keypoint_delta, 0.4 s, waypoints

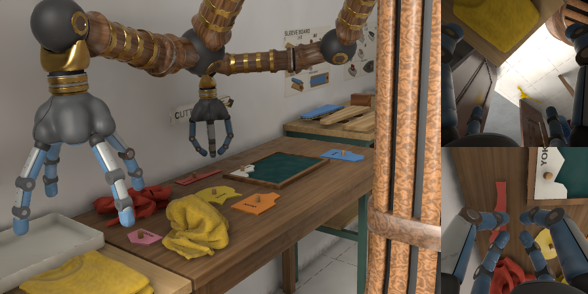R -53 418 1510, 1 100 -1, 6 -1 -100, 31, tips 0 -26 178, 26 0 179, 0 25 179, -26 0 179. L -240 273 719, 0 100 0, 66 0 75, 195, tips 0 110 179, 110 0 179, 0 -110 179, -110 0 179. Base. Camera 514, -2 26 97, 100 6 0

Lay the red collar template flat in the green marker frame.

R435494490497500508499501499t500500500i500500500m500500500r500500499 L500500499 B500500500
